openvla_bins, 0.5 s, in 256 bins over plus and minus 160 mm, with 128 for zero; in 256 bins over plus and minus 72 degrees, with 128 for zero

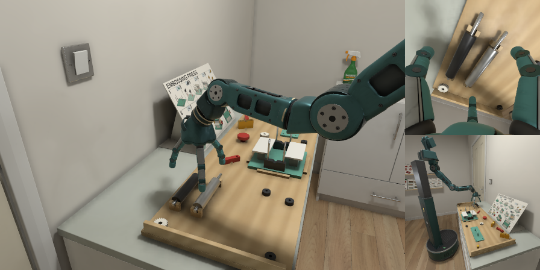R -10 98 811, 1 91 42, 91 16 -37, 148, tips 0 -85 153, 73 42 152, -73 42 152. Base. Camera 528, -1 -91 -42

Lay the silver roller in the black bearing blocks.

118 134 125 128 128 127 255 128 128 128 128 128 128 128 128 128 128 128 128
